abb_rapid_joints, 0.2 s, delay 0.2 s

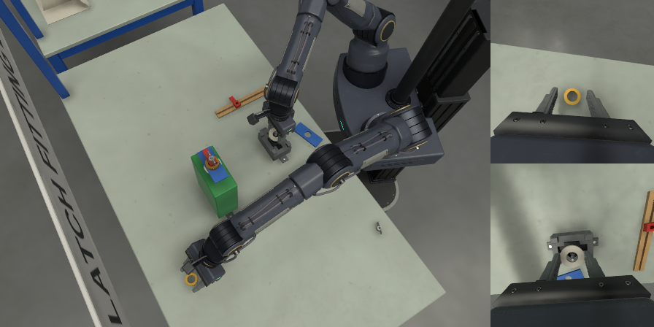R joints -31 55 23 72 -34 75 39, 440 137 88, 0 0 -100, 40 -91 0, 46. L joints 18 64 -23 27 3 46 0, 739 544 39, 51 26 -82, 46 -89 0, 56. Torso joints 492. Base. Camera 611 711 1158, -5 -41 -91, -99 11 1
T_ROB_R: MoveAbsJ [-31.3,55.4,23.5,71.5,-33.7,75.0,38.5], vmax, fine, tool0;
T_ROB_R: g_MoveTo 46.4;
T_ROB_L: MoveAbsJ [18.3,64.0,-23.3,26.9,3.2,46.4,-0.1], vmax, fine, tool0;
T_ROB_L: g_MoveTo 56.2;
Set_torso [492.4];
Set_base [0.0,0.0,0.0];

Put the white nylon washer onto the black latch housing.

T_ROB_R: MoveAbsJ [-31.1,56.1,23.1,72.2,-34.1,73.6,38.7], vmax, fine, tool0;
T_ROB_R: g_MoveTo 37.0;
